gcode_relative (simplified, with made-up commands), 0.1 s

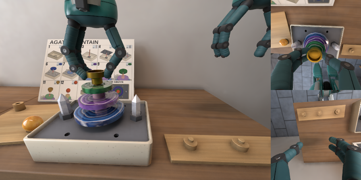R 423 -309 212, 1 -1 -100, 20 98 0, 70, tips 0 -44 146, 12 43 146, -12 43 147. L 428 34 168, 2 4 -100, -20 -98 -4, 29, tips 0 21 143, 12 -24 146, -12 -24 145. Base. Head -9 21. Camera 194 -14 210, 93 -14 -35, -15 -99 0

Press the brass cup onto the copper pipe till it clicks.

T1 G91 G1 X0.0 Y0.0 Z0.0 A0.0 B0.0 C0.0 S70.8
T2 G91 G1 X0.0 Y0.0 Z5.7 A0.0 B0.0 C0.0 S13.7
